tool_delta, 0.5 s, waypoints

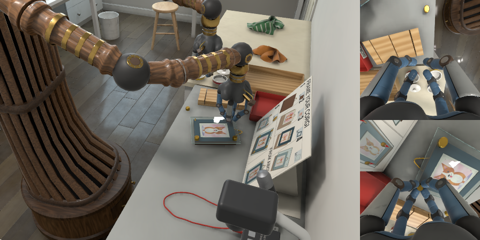R 224 778 981, 0 100 1, -93 0 36, 13, tips 0 -17 179, 17 0 179, 0 16 179, -15 1 179. L 129 699 1210, -1 100 0, -93 -1 -37, 30, tips 0 25 179, 25 0 179, 0 -25 178, -25 0 179. Base. Camera 822, 1 63 77, 100 -2 0

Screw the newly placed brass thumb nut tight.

R501501501500501616487t500508496i488501493m499489494r511499494 L500500500500500500500t500500500i499500500m500501500r500500500 B500500500
